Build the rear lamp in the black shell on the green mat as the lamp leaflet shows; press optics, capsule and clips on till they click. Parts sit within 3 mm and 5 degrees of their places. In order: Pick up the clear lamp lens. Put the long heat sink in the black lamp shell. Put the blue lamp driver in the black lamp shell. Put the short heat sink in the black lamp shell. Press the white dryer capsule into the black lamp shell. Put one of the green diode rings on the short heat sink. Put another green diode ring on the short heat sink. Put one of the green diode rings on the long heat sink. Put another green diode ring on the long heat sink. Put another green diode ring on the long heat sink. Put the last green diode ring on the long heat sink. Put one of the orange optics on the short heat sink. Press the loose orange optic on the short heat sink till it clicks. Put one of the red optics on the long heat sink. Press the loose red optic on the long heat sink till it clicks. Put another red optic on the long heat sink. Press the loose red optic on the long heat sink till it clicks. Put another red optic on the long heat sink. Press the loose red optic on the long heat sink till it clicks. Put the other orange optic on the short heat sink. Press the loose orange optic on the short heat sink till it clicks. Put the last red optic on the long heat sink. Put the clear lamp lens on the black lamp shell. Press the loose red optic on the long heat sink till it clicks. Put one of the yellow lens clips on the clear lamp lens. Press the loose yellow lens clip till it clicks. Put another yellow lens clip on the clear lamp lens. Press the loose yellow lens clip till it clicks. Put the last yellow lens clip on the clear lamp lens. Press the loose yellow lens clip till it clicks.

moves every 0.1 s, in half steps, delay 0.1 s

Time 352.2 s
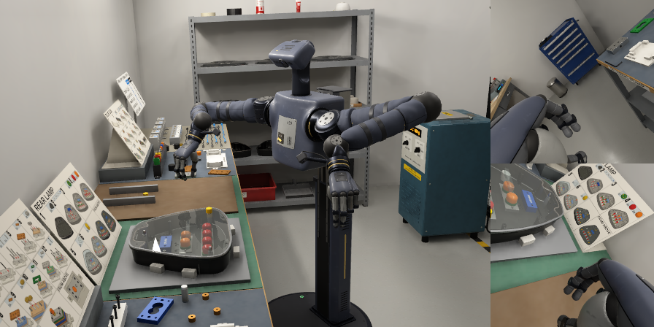C517 R437647709500600500429500429028t515525625i524569626m506568625r491541565l479539559e446603808 L558637561500598481501519598027t515474624i523432626m506433626r490460566l479461560e633572619

R499500508500502500500
R500500500
hold
hold
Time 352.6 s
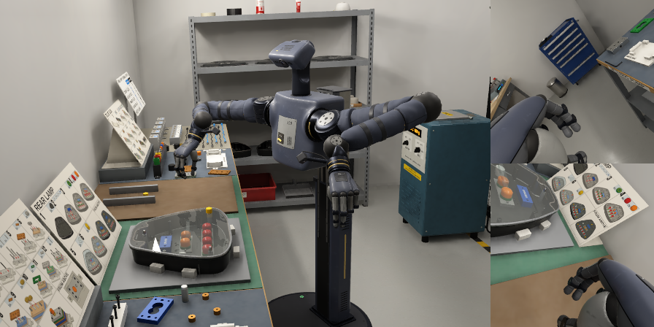C517 R437647711500600500428500430028t515525625i524569626m506568625r491541565l479539559e447603809 L558637561500598481501519598027t515474624i523432626m506433626r490460566l479461560e633572619

hold
hold
R497500500
hold
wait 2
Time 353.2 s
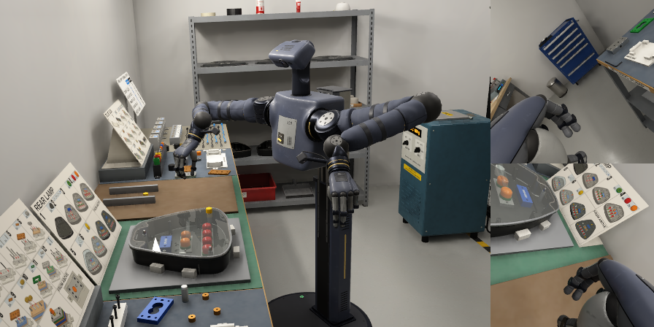C517 R436647711500600500428500430028t515525625i524569626m506568625r491541565l479539559e447603809 L558637561500598481501519598027t515474624i523432626m506433626r490460566l479461560e633572619

B500500504
B500500517
B500500535
R502500496 L504500499 B500500551
B500500561
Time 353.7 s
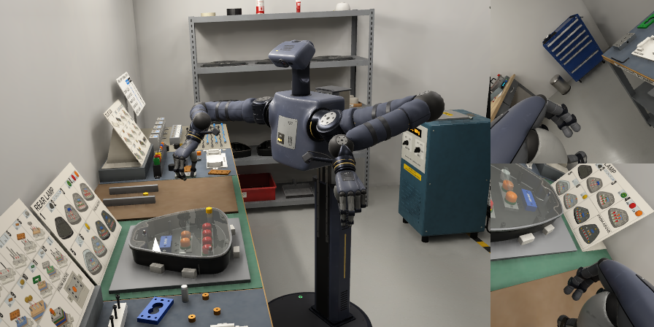C517 R437647703500600500433500426028t515525625i524569626m506568625r491541565l479539559e440603798 L569637562501598481495519598027t515474624i523432626m506433626r490460566l479461560e643572626

L504500499 B500500565
L503500500 B500500562
B500500554
B500500541
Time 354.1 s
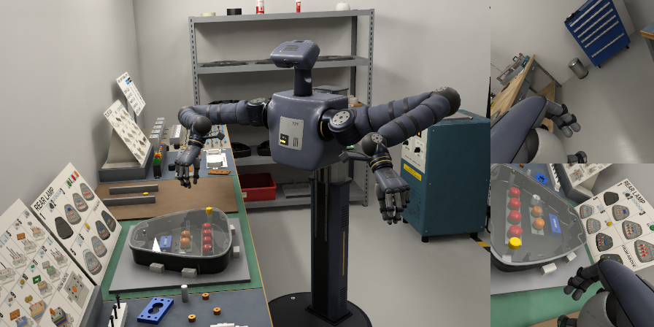C517 R445647679500600500448500414028t515525625i524569626m506568625r491541565l479539559e429604775 L601637566505598482476519595027t515474624i523432626m506433626r490460566l479461560e660571643

L497500500 B500500523
R498500501 L494500500
R498500504
hold
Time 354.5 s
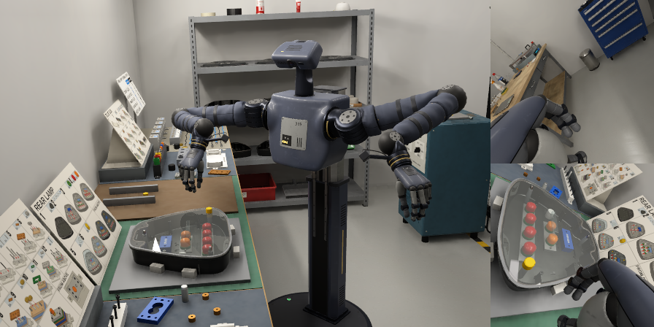C517 R448647672500600500454500411028t515525625i524569626m506568625r491541565l479539559e427603769 L610637569506598482471519594027t515474624i523432626m506433626r490460566l479461560e663572647

hold
hold
hold
hold
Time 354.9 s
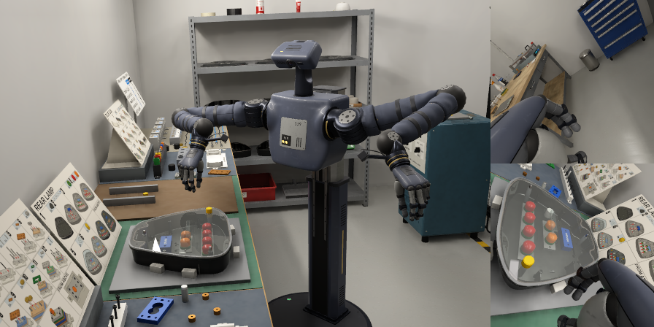C517 R448647673500600500453500412028t515525625i524569626m506568625r491541565l479539559e427603770 L610637569506598482471519594027t515474624i523432626m506433626r490460566l479461560e663572647

hold
R478500506500502500500t500499500i500501500m500502500
R456500507500506500500
R435500511500508500500
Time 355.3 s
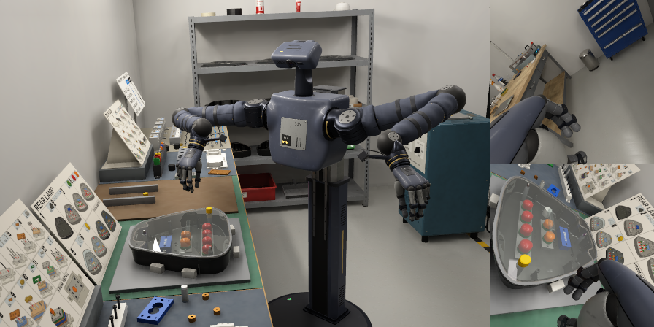C517 R443647674500600500452500412030t515525625i524569626m506570625r491541565l479539559e428603772 L610637568506598482471519594027t515474624i523432626m506433626r490460566l479461560e663572647

R420502514500510500500
R407502517500512500500
R399502518500514500500
R397502518500514500500
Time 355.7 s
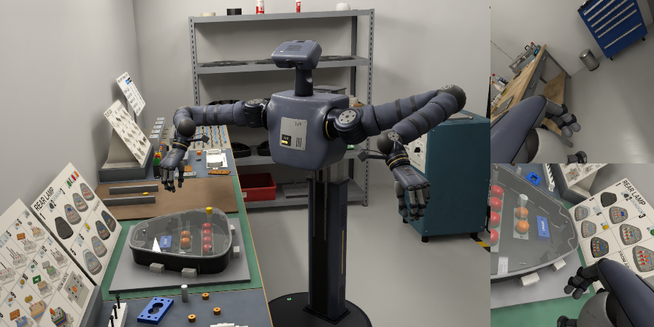C517 R421648678500600500443500418031t515524625i524570626m506570625r491541565l479539559e429603778 L610637569506598482471519594027t515474624i523432626m506433626r490460566l479461560e663572647

R395502517500514500500
R395502517498514501500
R397502518500512503500e499492498
R397502518501512502500
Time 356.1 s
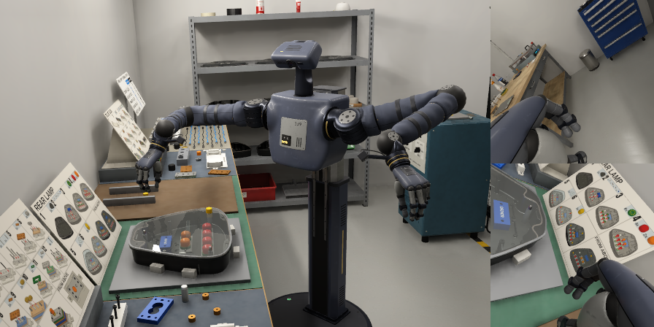C517 R401648681500600500437500423031t515524625i524570626m506570625r491541565l479539559e430602779 L610637569506598482471519594027t515474624i523432626m506433626r490460566l479461560e663572647

R398500517500514500500
R398502517500514500500
R397502518498514501500
R397502518498514501500
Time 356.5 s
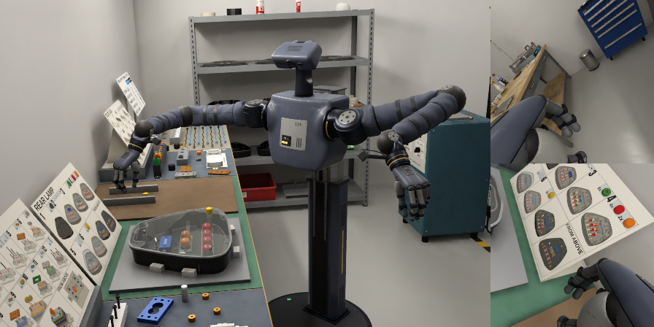C517 R379648684501600500429500430031t515524625i524570626m506570625r491541565l479539559e428603775 L610637569506598482471519594027t515474624i523432626m506433626r490460566l479461560e663572647

R398502517501512502500
R398506517501512502500
R402514516500514503500
R420534511500514503500
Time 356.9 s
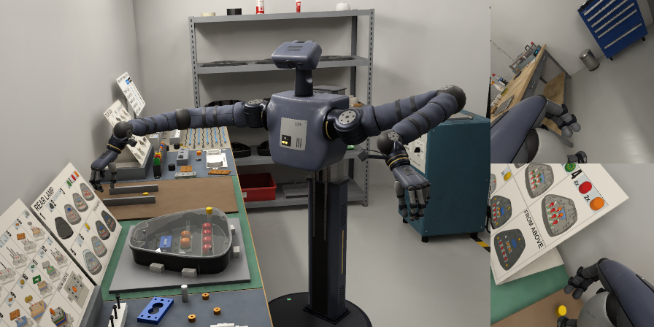C517 R357650688501600500423501437031t515524625i524570626m506570625r491541565l479539559e426604765 L610637569506598482471519594027t515474624i523432626m506433626r490460566l479461560e663572647

R441548509500510503500
R466552506498508501500e498510473
R486544502500506500500e500508484
R496524501501504502500e500506494
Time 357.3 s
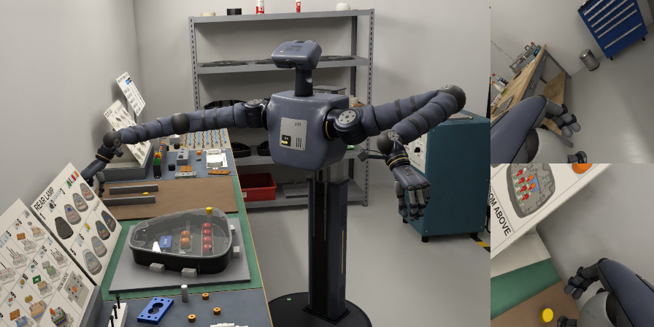C517 R348661689501600500419501442031t515524625i524570626m506570625r491541566l479539559e426607758 L609637569506598482471519594027t515474624i523432626m506433626r490460566l479461560e663572647

Re502508499
hold
hold
R504522499
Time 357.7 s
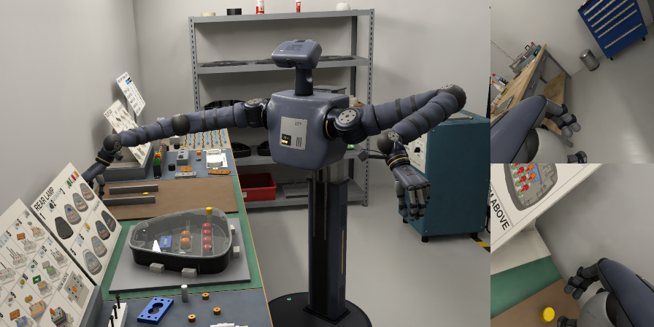C517 R348661689500600500418500442031t515524625i524570626m506570625r491541565l479539559e426608758 L610637569506598482471519594027t515474624i523432626m506433626r490460566l479461560e663571646

R510540499
R508552501
R504552502
R503546500
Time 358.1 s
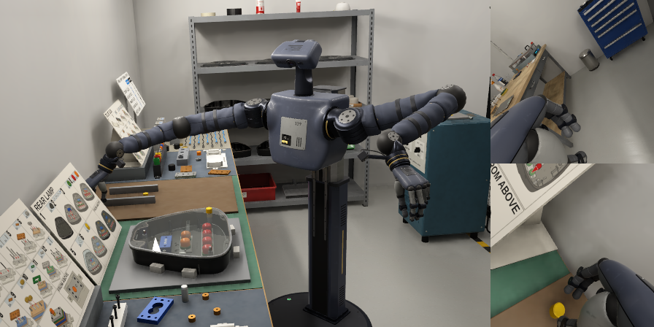C517 R350673689500600500418500442031t515524625i524570626m506570625r491541566l479539559e426612758 L610637569506598482471519594027t515474624i523432626m506433626r490460566l479461560e663571646

R500532500
R500516500
R500504500
hold
